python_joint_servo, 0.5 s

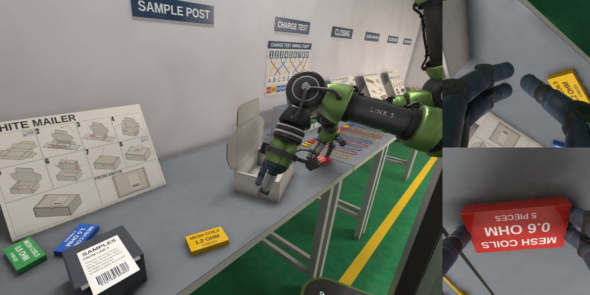R joints -9 -29 111 -37 -101 -49, 259 -274 20, 15 -9 -98, 50 87 0, 90, tips 0 -53 146, 12 54 146, -12 54 147. L joints 2 -26 129 -25 -90 -79, 356 244 134, 34 -23 -91, -12 95 -29, 7, tips 0 13 145, 12 -11 146, -12 -11 146. Torso joints 750. Base. Camera 223 740 432, 41 -83 -37, -89 -45 0
right.servo_j([-0.154, -0.511, 1.937, -0.641, -1.757, -0.847])
right.gripper.move(0.090)
right.move_thumb(0.000, -0.053, 0.146)
right.move_index(0.012, 0.054, 0.146)
right.move_middle(-0.012, 0.054, 0.147)
left.servo_j([0.038, -0.460, 2.253, -0.437, -1.573, -1.380])
left.gripper.move(0.007)
left.move_thumb(0.000, 0.013, 0.145)
left.move_index(0.012, -0.011, 0.146)
left.move_middle(-0.012, -0.011, 0.146)
torso.move(0.750)
base.move(0.000, 0.000, 0.000)

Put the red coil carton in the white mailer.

right.servo_j([-0.236, -0.470, 2.137, -0.662, -1.888, -0.956])
right.gripper.move(0.075)
right.move_thumb(0.000, -0.039, 0.146)
right.move_index(0.012, 0.043, 0.147)
right.move_middle(-0.012, 0.041, 0.147)
left.servo_j([0.038, -0.459, 2.252, -0.437, -1.573, -1.381])
left.gripper.move(0.006)
